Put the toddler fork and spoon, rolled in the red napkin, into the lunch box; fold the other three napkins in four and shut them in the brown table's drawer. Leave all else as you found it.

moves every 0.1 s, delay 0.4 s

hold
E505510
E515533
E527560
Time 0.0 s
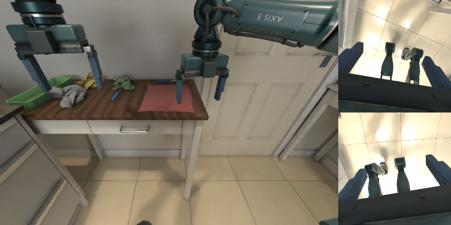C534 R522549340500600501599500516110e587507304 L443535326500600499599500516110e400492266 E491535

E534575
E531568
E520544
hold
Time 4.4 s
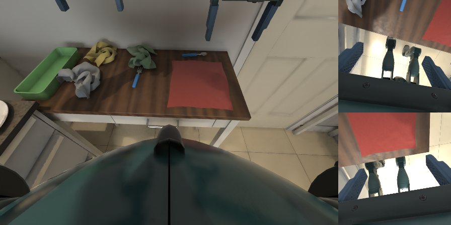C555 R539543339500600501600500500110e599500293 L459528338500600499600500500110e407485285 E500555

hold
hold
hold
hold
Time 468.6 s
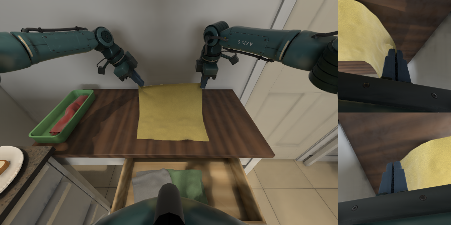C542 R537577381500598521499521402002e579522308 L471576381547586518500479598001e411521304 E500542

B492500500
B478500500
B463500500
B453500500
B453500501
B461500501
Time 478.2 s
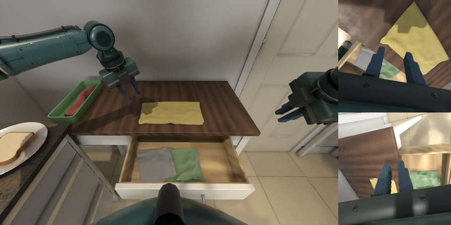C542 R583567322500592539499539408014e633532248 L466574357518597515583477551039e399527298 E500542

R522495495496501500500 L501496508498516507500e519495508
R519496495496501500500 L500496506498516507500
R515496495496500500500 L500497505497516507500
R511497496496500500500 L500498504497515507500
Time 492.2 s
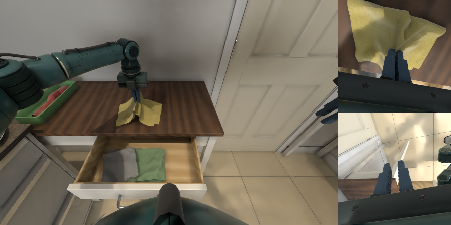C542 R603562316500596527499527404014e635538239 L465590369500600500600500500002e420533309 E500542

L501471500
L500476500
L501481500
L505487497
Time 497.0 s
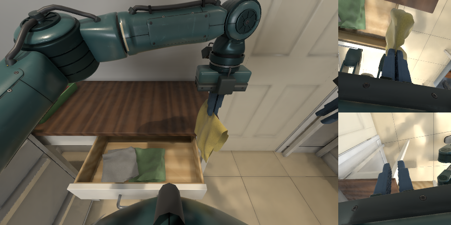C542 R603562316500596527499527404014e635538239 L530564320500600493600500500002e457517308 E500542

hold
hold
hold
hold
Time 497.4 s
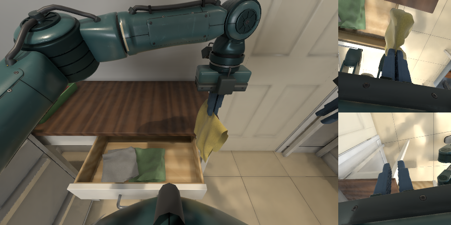C542 R603562316500596527499527404014e635538239 L530564320500600493600500500002e457517308 E500542

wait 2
L503502499
L507504498
L511506498
L512507498
L513509498
L513509498
L512510497
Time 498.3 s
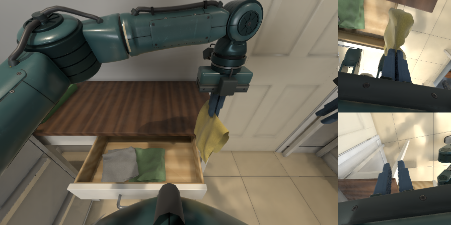C542 R603562316500596527499527404014e635538239 L532565320500600493600500500002e459517308 E500542

L509510498
L506512499
L503515500
L501517500500501500500
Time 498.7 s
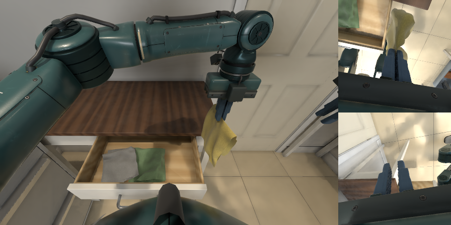C542 R603562316500596527499527404014e635538239 L538569319500600493600500500002e464519307 E500542

L501519500
L501520499499500500500e501507501
L501520500
L501519500
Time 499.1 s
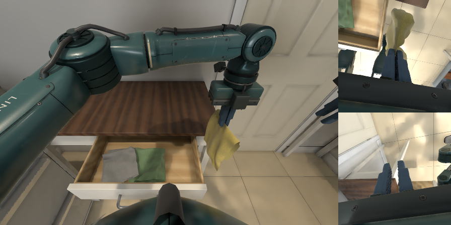C542 R603562316500596527499527404014e635538239 L540574318500600493600500500002e467522307 E500542

L500518500
L500517500
L500515500499500499500
L497511500499500498500
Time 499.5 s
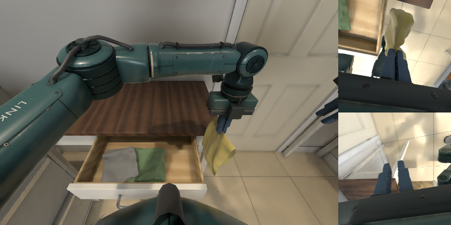C542 R603562316500596527499527404014e635538239 L541582318500600492600500499002e467526308 E500542

L492508500500500497500
L487506500500500496500
L484506500500500495500
L483506500500500495500
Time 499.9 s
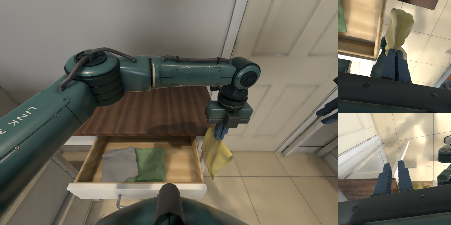C542 R603562316500596527499527404014e635538239 L541590318501600491600499499002e467530309 E500542

L483505500499500496500
L485505500499500496500
L486505500500500496500e478501502
L487504501500500496500
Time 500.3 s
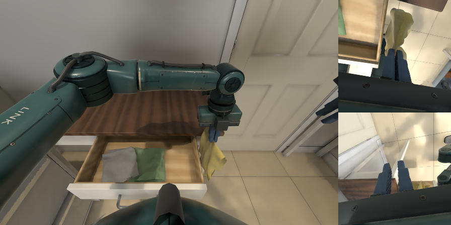C542 R603562316500596527499527404014e635538239 L536593318507599492600493499002e458532311 E500542

L487504501500500496500
L487504500500500496500
L487504500500500496500
L488504500499500496500
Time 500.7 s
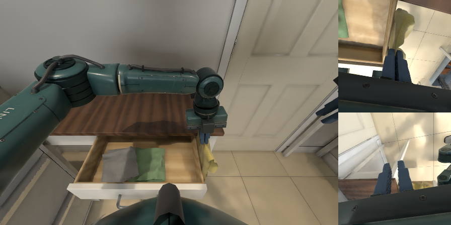C542 R603562316500596527499527404014e635538239 L529595318513599491599487499003e448534313 E500542

L488505501500500496500
L487506501500500496500
L487508500500500495500
L487509500500500494500
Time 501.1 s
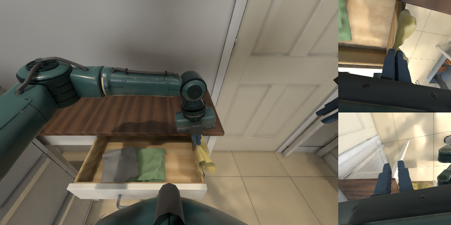C542 R603562316500596527499527404014e635538239 L523597318519598491598481499003e439535313 E500542

L487509500500500494500
L487508500499500494500
L488508501500500494500
L491507500500500495500
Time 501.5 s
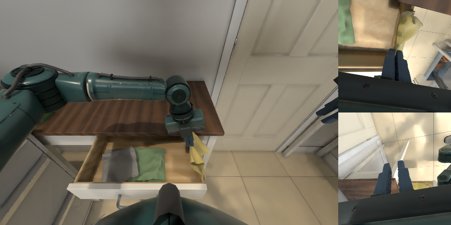C542 R603562316500596527499527404014e635538239 L518600319526596491597474499003e430538312 E500542

L493505500500500495500
hold
hold
hold
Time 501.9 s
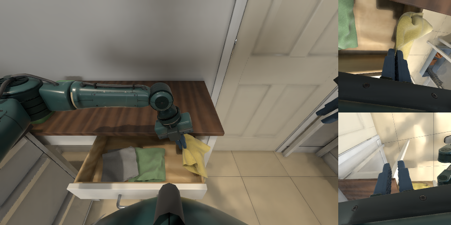C542 R603562316500596527499527404014e635538239 L512604319535593491594465499003e420543310 E500542

hold
hold
hold
hold
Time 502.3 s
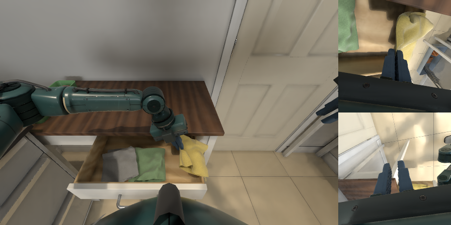C542 R603562316500596527499527404014e635538239 L511605319539592491592461499003e416545308 E500542

hold
L500501500500500499500
L498503500500500497500e495500498
L495505500500500496500
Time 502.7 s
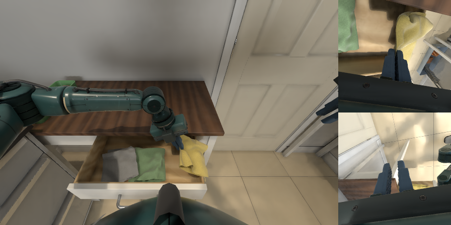C542 R603562316500596527499527404014e635538239 L511605319539592491592461499003e416545308 E500542

L493507500500500495500
L492510500500500495500
L490511501500500496500
L490511500500500496500
L490512500500500495500
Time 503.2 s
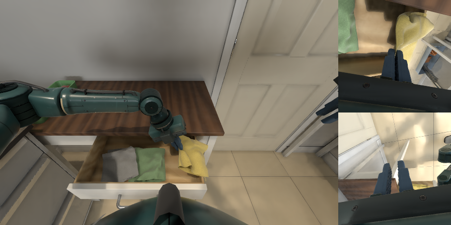C542 R603562316500596527499527404014e635538239 L510606319542590491591458499003e414545307 E500542

L490512500500500495500
L492511500500500496500
L493510500500500497500
L493510501500500497500
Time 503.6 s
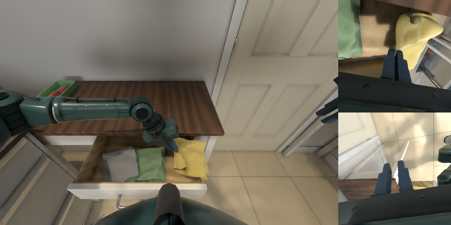C542 R603562316500596527499527404014e635538239 L506611319548587491588452499003e408550304 E500542

L493510501500499497500
L493510501501499497500
L493511500501500498500
L493510500500500498500
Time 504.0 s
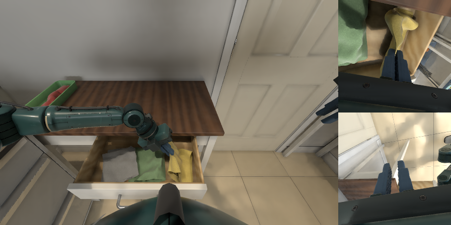C542 R603562316500596527499527404014e635538239 L502615319553584491585447499002e403554300 E500542

L493510500500500497500
L492510500501500497500
L490510500501499498500
L489510500
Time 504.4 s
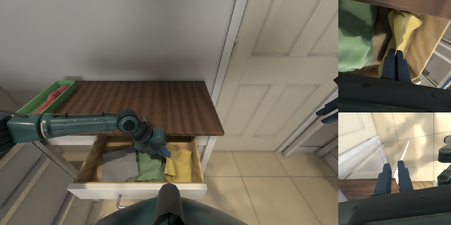C542 R603562316500596527499527404014e635538239 L499620319557582492582443499002e399557297 E500542

L489510500500500499500
L490509500500500498500
L492507500501499498500
hold
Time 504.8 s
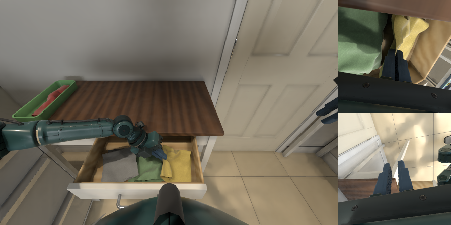C542 R603562316500596527499527404014e635538239 L495625319560580493580440500002e396560294 E500542

L499501500
hold
hold
hold
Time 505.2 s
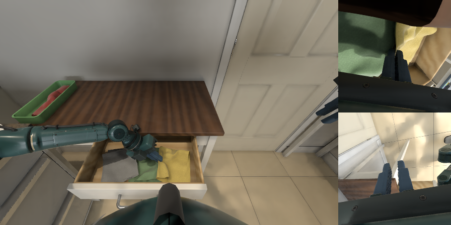C542 R603562316500596527499527404014e635538239 L491628319562579494579438500002e393562291 E500542

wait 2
L500501500
hold
L499502500
L498502500500500500510
L499501500500500500504
L500500500500500500503
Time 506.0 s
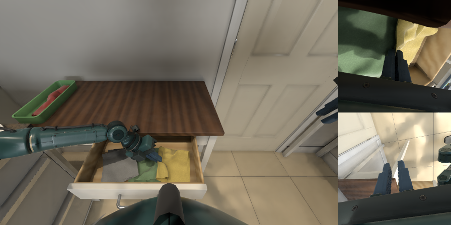C542 R603562316500596527499527404014e635538239 L491629319562579495579438500002e393562290 E500542

L500499500
L500499500500500500504
hold
L500499500500500500504
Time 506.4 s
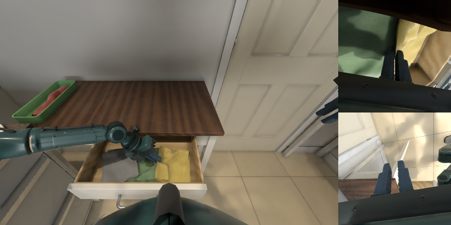C542 R603562316500596527499527404014e635538239 L490629319562579495579438500004e393562290 E500542

hold
L499498500
L498496500
L496494501
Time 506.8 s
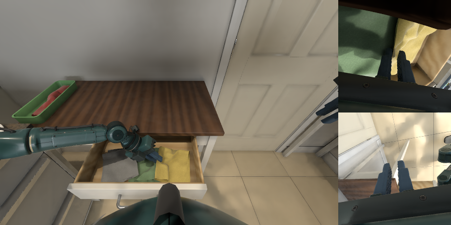C542 R603562316500596527499527404014e635538239 L490629319562579495579438500015e392562290 E500542

L493492501
L492490500500500500503e494491497
L492489500
L492487501501501501500
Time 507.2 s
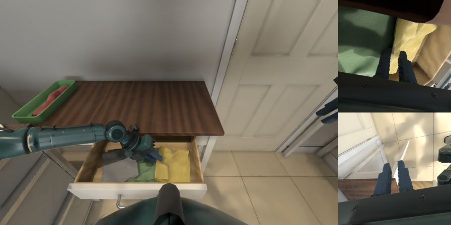C542 R603562316500596527499527404014e635538239 L490628320562579495579438500015e392562290 E500542

L493483500504502505500
L493479500508503509500
L493477499511504511500
L494477498511504511497
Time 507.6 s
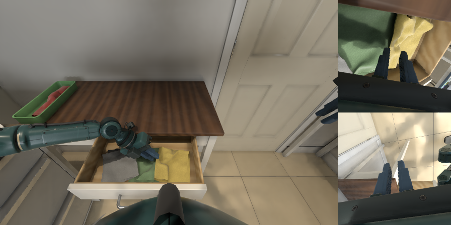C542 R603562316500596527499527404014e635538239 L486624320561579495579439500018e389559288 E500542

L496481496509505511500
L498485494507506511500
L498487493507506511500
L498488492507506511500e509483510
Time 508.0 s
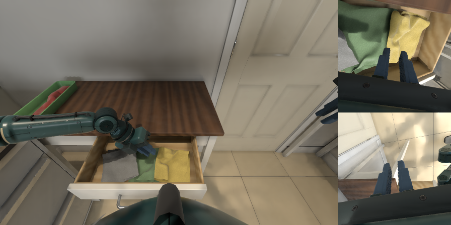C542 R603562316500596527499527404014e635538239 L483614320550586503586450488018e388552289 E500542

L499488490507506511500
L499489490507506511496
L499490491507506511500
L499491493506506511494
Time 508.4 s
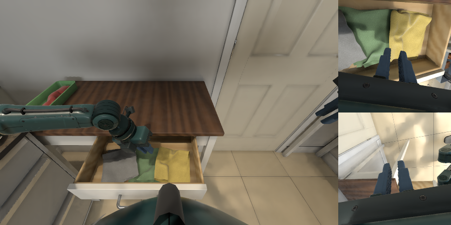C542 R603562316500596526499526404014e635538239 L482608317536593510591467475015e389546292 E500542

L499493494506507511500
L498495496506506511500
L499497498504503507500
L500499499
